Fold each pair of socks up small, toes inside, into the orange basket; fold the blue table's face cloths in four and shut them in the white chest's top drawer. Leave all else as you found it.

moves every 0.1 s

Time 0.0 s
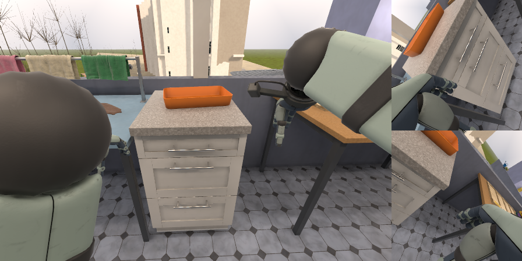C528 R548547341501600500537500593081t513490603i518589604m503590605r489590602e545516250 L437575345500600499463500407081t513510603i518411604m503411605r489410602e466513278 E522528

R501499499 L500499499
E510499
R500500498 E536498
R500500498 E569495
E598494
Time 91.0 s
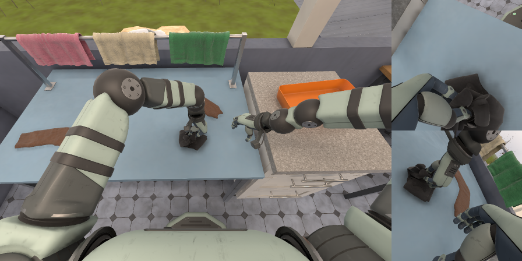C558 R540634336500600500443500582060t513503605i518575606m503575606r490576602e593534286 L492655345445584500416445501002t512472605i518457606m504457605r489461602e459556309 E500557

R504499498 L507508498501501504500
L504505498
R500499499
hold
hold
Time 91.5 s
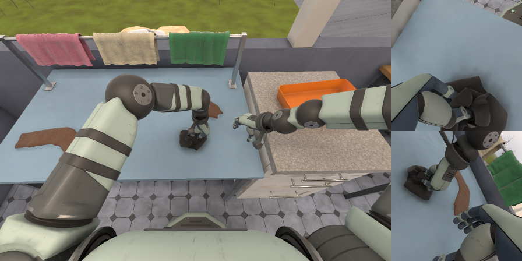C558 R541634336500600500443500582060t513503605i518575606m503575606r490576602e593535285 L494657345443582501418443501002t512472605i518457606m504457605r489461602e463558308 E500557

hold
hold
hold
R498499499 L498500499
hold
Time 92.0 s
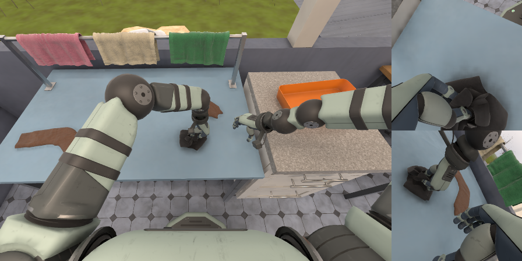C558 R541634336500600500443500582060t513503605i518575606m503575606r490576602e593535285 L494657345443582501418443501002t512472605i518457606m504457605r489461602e463558309 E500557

hold
hold
L501500498500501500500
L504501497500502501500
L506501497500502501500
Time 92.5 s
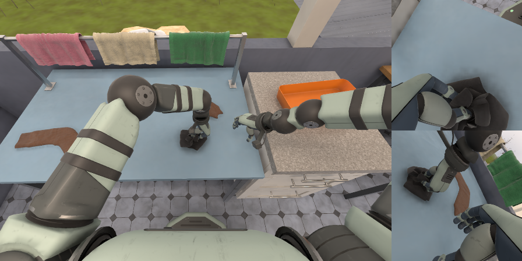C558 R541634336500600500443500582060t513503605i518575606m503575606r490576602e593535285 L495657345443582502418442503002t513472605i518457606m504457605r489461602e464559308 E500557

L507502497500503500500
L507502497500503500500
L506502498500502501500
L505502498500502501500
L504502497500502500500
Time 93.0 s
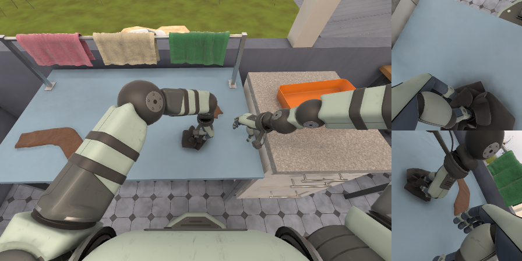C558 R541634336500600500443500582060t513503605i518575606m503575606r490576602e593535285 L499659344442581504419442506002t513472605i518457606m504457605r489461602e468561307 E500557

L502500498
L500499499500501500500
L499499499
hold
hold
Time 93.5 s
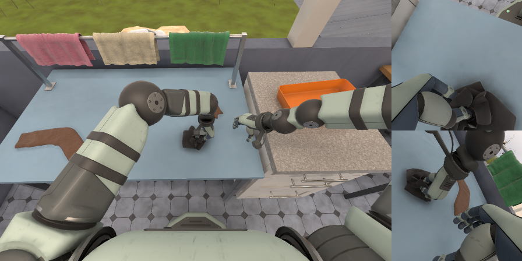C558 R541634336500600500443500582060t513503605i518575606m503575606r490576602e593535285 L499659344442581505419442507002t513472605i518457606m504457605r489461602e469561307 E500557

hold
L502498498t505462480i498520490m500509495r500499500
L505497497t502479491i499507496m500500498r500492501
L507496497t500500498i500489500m500489500r500486501
L506495498500500499500t500509499i500485499m501488500r500484500
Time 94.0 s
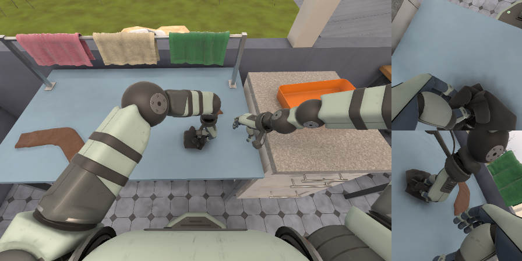C558 R541634336500600500443500582060t513503605i518575606m503575606r490576602e593535285 L502658344442581505419442507008t512471604i518451606m503450605r489451603e471561306 E500557

L506495499500499497500t500511500i500486499m501487500r501490499
L505496499500499496500t500510500r501492499
L505496498500500496500t500504500i500498500m500497500
L505496498500500496500t500501500
L505496498500500495500t500499500
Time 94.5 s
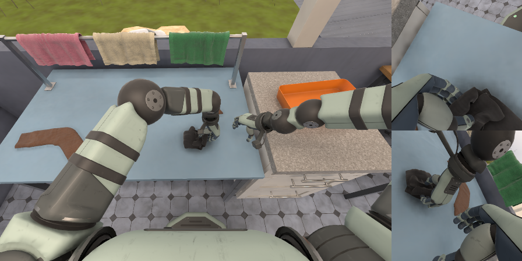C558 R541634336500600500443500582060t513503605i518575606m503575606r490576602e593535285 L505656343448585504415448507027t512481604i518441605m503441605r490441602e469560307 E500557

L504495498500500495500
L504494499500499495500
L503495499500499495500
L503495499500499495500
L503494499500498495500
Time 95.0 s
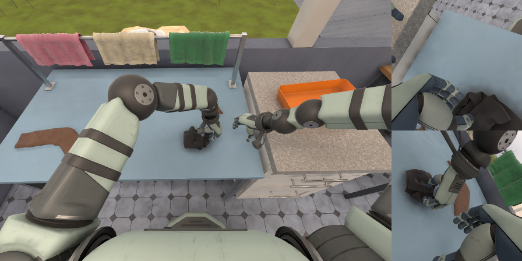C558 R541634336500600500443500582060t513503605i518575606m503575606r490576602e593535285 L508654343456590503411456506026t512480604i518441605m503441605r490441602e465558308 E500557

L503494498499498495500
L503494498499499495500
L502494499500499495500
L501493499500499496500
L501493499500499496500
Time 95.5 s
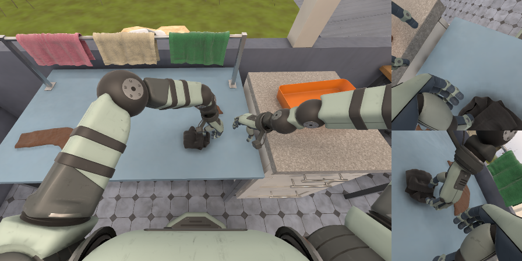C558 R541634336500600500443500582060t513503605i518575606m503575606r490576602e593535285 L510651343463593501407463504026t512480604i518441605m503441605r490441602e460557309 E500557

L502494498500499496500
L501494499500499496500
L500494499500499496500
L500495499500499497500
L499496499500499498500e494504502
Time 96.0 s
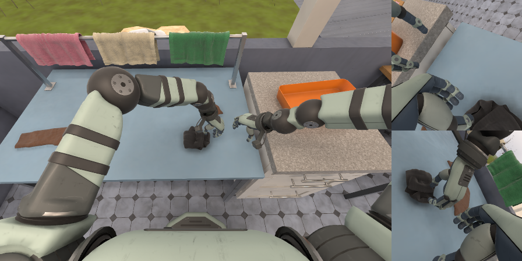C558 R541634336500600500443500582060t513503605i518575606m503575606r490576602e593535285 L511648343469595501405469502026t512480604i518441605m503441605r490441602e457555310 E500557

L499497499e496505502
L499499499500500499500e499503501
hold
hold
L491493499500499497500t500503500i500497500m500497500r500497500
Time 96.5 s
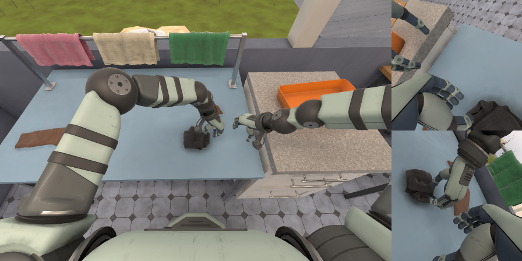C558 R541634336500600500443500582060t513503605i518575606m503575606r490576602e593535285 L511648343471596501404471502026t512480604i518441605m503441605r490441602e455556310 E500557

L483486499500498493500t500507500i500494500m500494500r500494500
L477481499500497490500t500510500i500491500m500491500r500491500
L474481498500497489500t500511500i500489500m500489500r500489500
L470483498500497490500t500509500i500491500m500491500r500491500
L468486499500497492500
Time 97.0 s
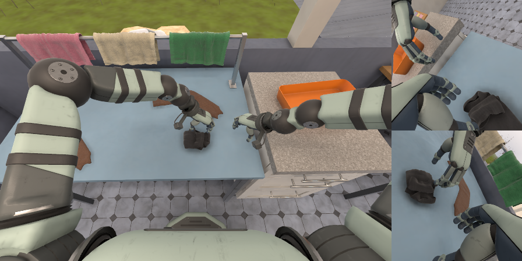C558 R541634336500600500443500582060t513503605i518575606m503575606r490576602e594535285 L499639343488599500401488497053t512493604i518428605m503428605r490427602e435551310 E500557

L464489499500497494500
L461490500500496496500
L458490500500496498500e463497487
L456490500500496498500
L453491500500496498500
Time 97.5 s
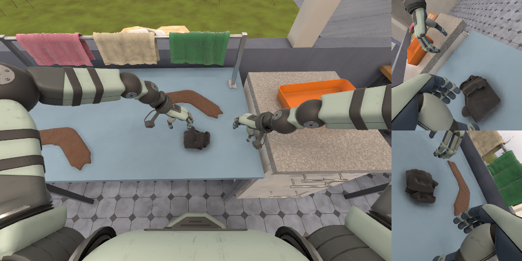C558 R541634336500600500443500582060t513503605i518575606m503575606r490576602e594535285 L478634343494600499401494489055t512495604i518427605m503427605r490426602e414548303 E500557

L452492500500496499500
L452493500500496499500
L452494500500496498500
L452495501500496498500
L452496501501496499500
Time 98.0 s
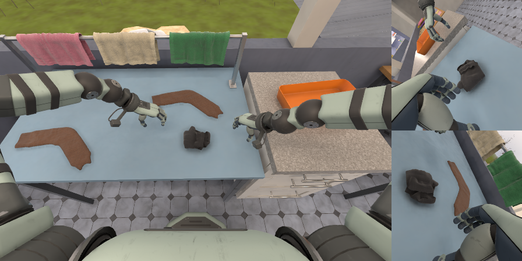C558 R541634336500600500443500582060t513503605i518575606m503575606r490576602e594535285 L452631344498600499402498482055t512495604i518427605m503427605r490426602e397546292 E500557

L454497501501497499500e479504482
L457497500500497499500e482505484
L462498500500497499500e487505488
L467499500500498499500
L481499500
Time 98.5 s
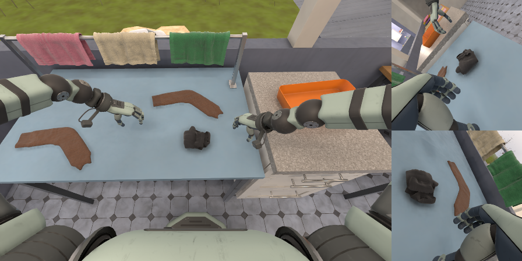C558 R541634336500600500443500582060t513503605i518575606m503575606r490576602e594535285 L432630345500600500403500477055t512495604i518427605m503427605r490426602e388548283 E500557

L494499500
hold
L501499499
hold
hold
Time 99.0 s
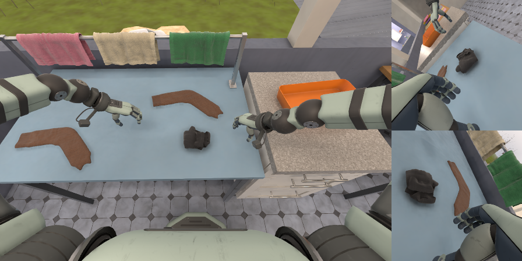C558 R541634336500600500443500582060t513503605i518575606m503575606r490576602e594535285 L431630345500600500403500477055t512495604i518427605m503427605r490426602e388548283 E500557

hold
L501499499
hold
hold
hold
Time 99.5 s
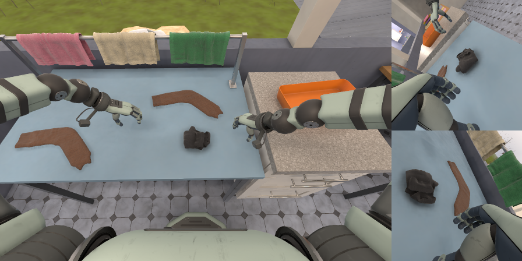C558 R541634336500600500443500582060t513503605i518575606m503575606r490576602e594535285 L431630345500600500403500477055t512495604i518427605m503427605r490426602e388548283 E500557

Rt500499500i500502500m500501500
Rt500491499i500511497m500507499r500503500
Rt500479495i500523491m500518495r500512498
Rt499472489i500526488m500528489r500520495
Rt499476486i500523487m500527487r500528488
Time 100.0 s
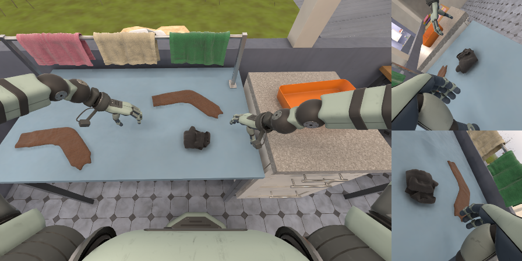C558 R541634336500600500443500582081t512479598i518600596m503598599r489592599e594535285 L431630345500600500403500477055t512495604i518427605m503427605r490426602e388548283 E500557

Rt499485489
Rt501494494m500508495
Rt501498497m500503498r500506495
Rr500504497
R496499500500502500500i500501500
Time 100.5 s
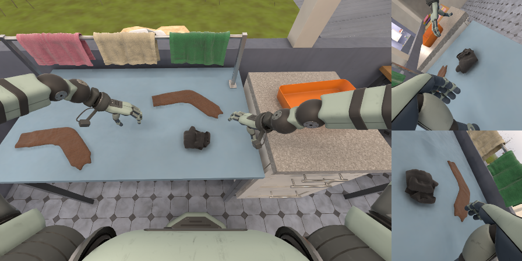C558 R541634336500600500443500582081t513469589i518609590m503610591r489610588e594535285 L431630345500600500403500477055t512495604i518427605m503427605r490426602e388548283 E500557

R488500502500504500500
R480501504500506500500
R476501506500508500500
R473501506500509500500
R472503506500509500500
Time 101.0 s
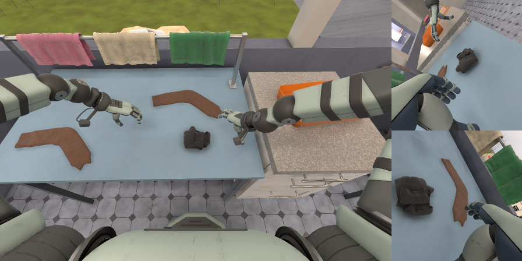C558 R530635339500600500455500589081t513469589i518610590m503611591r489611588e583533293 L432630345500600500403500477055t512495604i518427605m503427605r490426602e388548283 E500557

R471504506501510500500
R471505506501511500500
R470506506500511500500e461507517 L501499499
R470507507500511500500
R470509507500512500500
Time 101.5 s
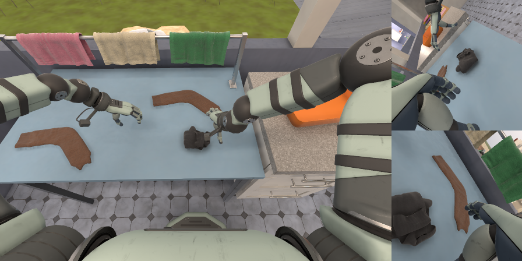C558 R514638344501600500473500596081t513469589i518610590m503611591r489611588e562535302 L432630345500600500403500477055t512495604i518427605m503427605r490426602e388548283 E500557

R470510506500512501500
R469513506500511501500
R469518506501510500500
R472521505501510500500
R478523503500510500500
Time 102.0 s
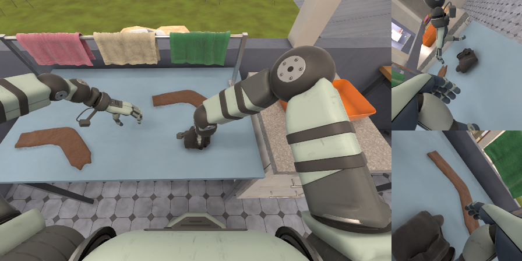C558 R498648347500600500493500600081t513469589i518610590m503611591r489611588e540544307 L432630345500600500403500477055t512495604i518427605m503427605r490426602e388548283 E500557

R487525502500508500500
R495525500
R500525499501502500500
R502525499
R501524499500500500500
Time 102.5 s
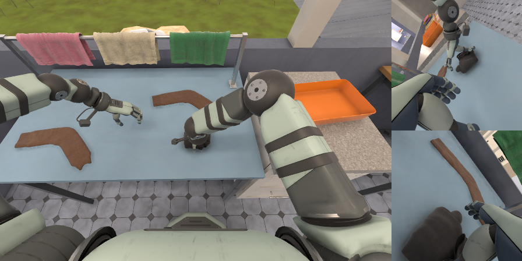C558 R495661348500600500500500600081t513469589i518610590m503611591r489611588e532557309 L432630345500600500403500477055t512495604i518427605m503427605r490426602e388548283 E500557

R501522499
R501516499
R501507499
R501501499
hold
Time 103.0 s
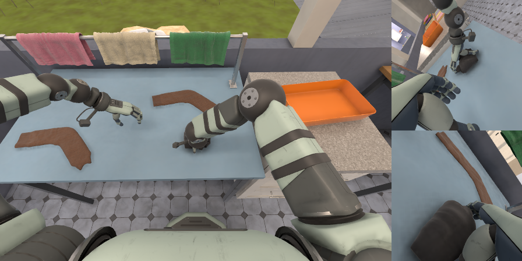C558 R495667348501600500499500600081t513469589i518610590m503611591r489611588e531562309 L432630345500600500403500477055t512495604i518427605m503427605r490426602e388548283 E500557

hold
hold
hold
R502499499
hold
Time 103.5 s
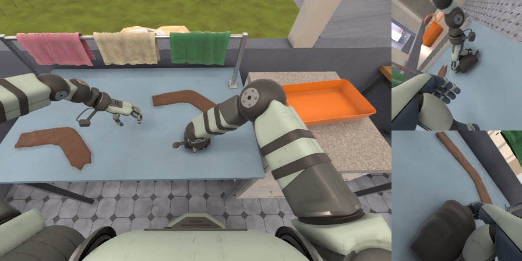C558 R495667348501600500499500600081t513469589i518610590m503611591r489611588e531562309 L432630345500600500403500477055t512495604i518427605m503427605r490426602e388548283 E500557

R502499499
hold
hold
R501498499t500501502i500498502m500498502r500498502
R501497499t500505505i500494505m500495505r500495504
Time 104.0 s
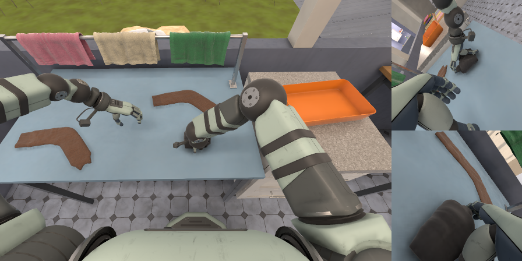C558 R495667348501600500499500600081t513470590i518609591m503610592r489610589e531562309 L432630345500600500403500477055t512495604i518427605m503427605r490426602e388548283 E500557

R501497499t500508507i500491507m500492507r500492507
R501497499t500511508i500489508m500490508r500490508
Ri500489507m500489507r500489508
R501497499i500489507m500488507r500489507
R501497499t500504502i500489506m500487505r500489505
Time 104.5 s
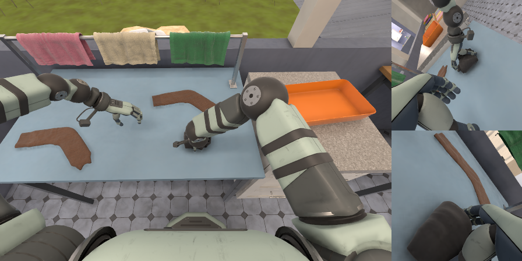C558 R496665348501600500499500600081t513481599i518594602m503596603r490595600e531561309 L432630345500600500403500477055t512495604i518427605m503427605r490426602e388548283 E500557

R500498499t500505502i500489504m500486503r500489503
Rt500506504i500488503m500486502r500488501
R501500498t500507504i500490501r500489500
R501500498t500508503i500491500m500490501r500490500
R501500498t500509502i500490499m500489500r500490500
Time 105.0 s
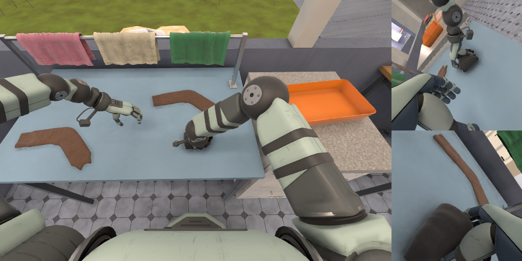C558 R495665348501600501499499600076t512490603i517577605m503582605r490577602e531560309 L432630345500600500403500477055t512495604i518427605m503427605r490426602e388548283 E500557

Rt500511502i500490500m500488501r500489500
R501500498t500512501i500489500m500488500r500489500
Ri500489500m500488500r500489500
Rt500508499i500488500m500488500r500489500
R501500499t500508499i500490500m500488500r500495500
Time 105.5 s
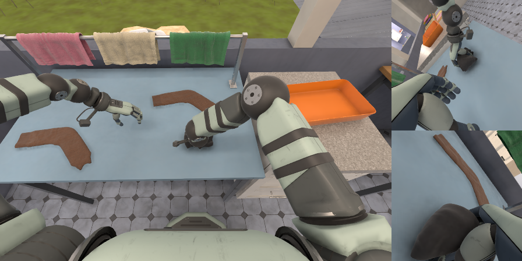C558 R495665348500600500499500600046t512504605i517562606m503563605r490560602e531560309 L432630345500600500403500477055t512495604i518427605m503427605r490426602e388548283 E500557

Rt500510500i500495500m500495500r500495500
Rt500512500i500495500m500495500
Rt500513500m500496500r500497500
Rt500512500
Rt501514497i500489497m500495498r500496500
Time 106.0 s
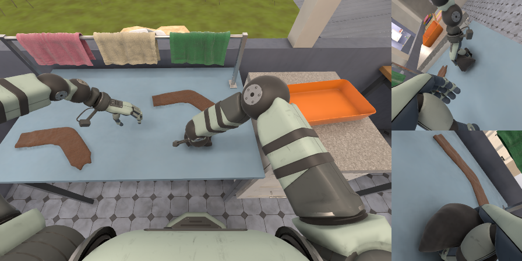C558 R495664348500600500499500600026t512518605i518558606m503556605r490556602e531560309 L432630345500600500403500477055t512495604i518427605m503427605r490426602e388548283 E500557

Rt503527491i499480493m500490496r500493500
Rt504531487i499477492m500488496r500492500
Rt503522492i500484495m500492498
Rt503516494i500487496r500495500
Rt503512497i500489497m501495499r500495500
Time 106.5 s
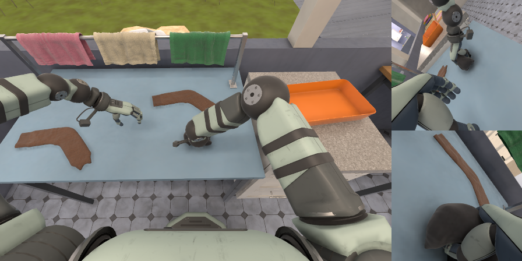C558 R495665348501600500499500600011t512526603i518550605m503550604r489549603e531560309 L432630345500600500403500477055t512495604i518427605m503427605r490426602e388548283 E500557

Rt502508498i499491498m501496500r500494499
Rt501506499i500493498
Rt501505500i500494499m500497500r500495499
Rt501504500m500498500
Rt501504499i500496499
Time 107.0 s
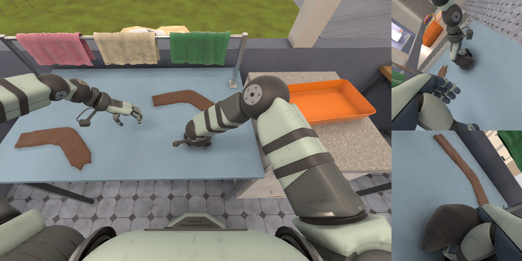C558 R495665348501600500499500600015t512521605i518549606m504548605r489545603e531560309 L432630345500600500403500477055t512495604i518427605m503427605r490426602e388548283 E500557

Rt501505499i500496499r501497499
Rt501504499
hold
Rt500504500i500497500
hold
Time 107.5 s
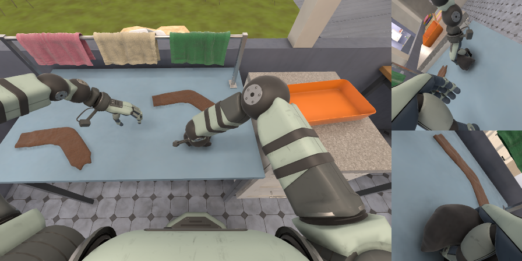C558 R495664348501600500499500600016t512519605i518549606m504548605r489544603e531560309 L432630345500600500403500477055t512495604i518427605m503427605r490426602e388548283 E500557

Rt501507499i500496499
Rt501513497i499493497m500497499r500497499
Rt502518495i499490496m500495498
hold
hold
